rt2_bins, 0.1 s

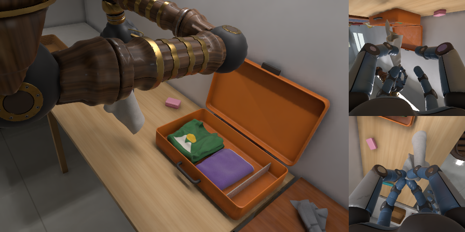R 618 57 369, 21 1 -98, -70 70 -14, 7, tips 0 -15 174, 15 -2 174, -1 12 173, -14 -1 173. L 538 296 208, 50 -85 -18, 54 46 -70, 60, tips 0 40 179, 40 0 179, 0 -40 179, -40 0 179. Base. Camera -54 -583 850, 68 41 -61, 57 -82 8

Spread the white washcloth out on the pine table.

0 128 128 128 128 128 128 255 128 128 128 128 128 128 128 128 128 128 128 128 128 128 128 128 128 128 178 128 128 128 128 128 128 128 128 128 128 128 128 124 145 124
